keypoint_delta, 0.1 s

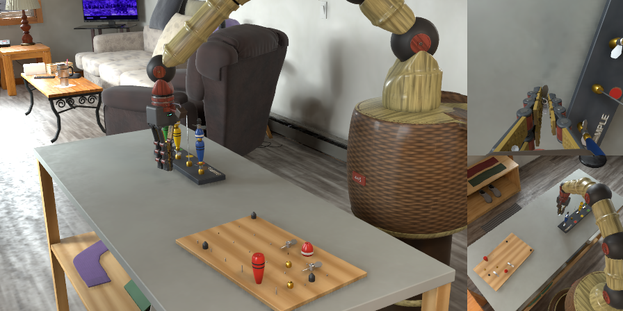R -214 570 1682, -1 100 0, 68 1 73, 10. Base. Camera 628, -1 31 95, 100 3 0

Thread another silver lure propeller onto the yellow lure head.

R502454526509499508497499492 B500500500
